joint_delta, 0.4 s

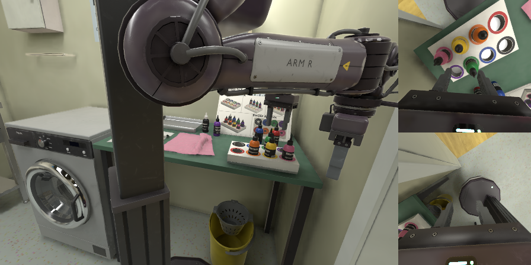R joints -37 -7 6 132 -17 -95 76, 264 -226 157, 0 0 -100, -93 -37 0, 49. L joints 2 -7 -15 98 -26 -103 52, 431 66 155, 0 0 -100, -19 98 0, 56. Torso joints 927. Base. Camera -159 -389 343, 45 83 -32, 88 -46 4

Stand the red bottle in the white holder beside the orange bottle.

R499500500501500500500500 L610511583381552528502500 B500500500
